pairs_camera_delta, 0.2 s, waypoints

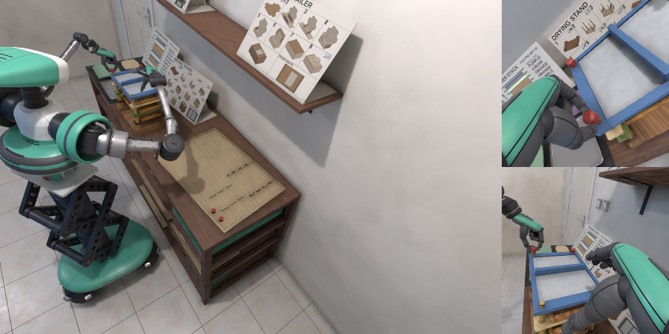R -547 -447 1435, -63 22 75, 6 -94 33, 96, tips 15 -12 123, 21 106 124, 4 106 125, -13 107 122, -28 104 102. L -819 -576 1649, -10 67 73, -80 38 -47, 6, tips 16 -32 124, 15 -63 125, 7 -45 63, -10 -43 56, -22 -42 51. Base. Camera 1191, 12 -68 -72

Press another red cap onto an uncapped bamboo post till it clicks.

R: position x=+0 y=+0 z=+0 thumb thumb_x=+0 thumb_y=+0 thumb_z=+0 index index_x=+0 index_y=+0 index_z=+0 middle middle_x=+0 middle_y=+0 middle_z=+0 ring ring_x=+0 ring_y=+0 ring_z=+0 little little_x=+0 little_y=+0 little_z=+0 | L: position x=-1 y=+5 z=+8 grip=-6 thumb thumb_x=+1 thumb_y=-9 thumb_z=-2 index index_x=+1 index_y=+8 index_z=-2 middle middle_x=+0 middle_y=+1 middle_z=+1 ring ring_x=+0 ring_y=+0 ring_z=+0 little little_x=+1 little_y=+1 little_z=+0 | base forward=+0 left=+0 turn_left=+0.1
